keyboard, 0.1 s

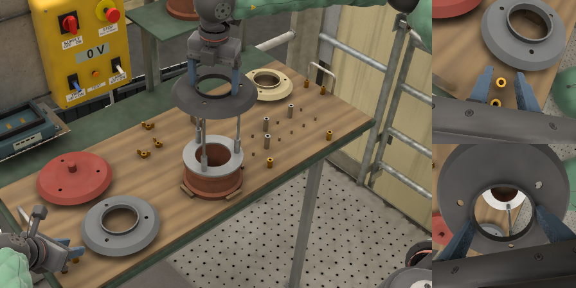R 4 718 1030, 0 100 0, 94 0 -35, 93. L -316 979 753, 37 68 63, 87 0 -50, 34. Base. Camera 1043, 1 66 75, 100 -1 0

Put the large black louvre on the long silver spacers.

R> f7 s1 x10
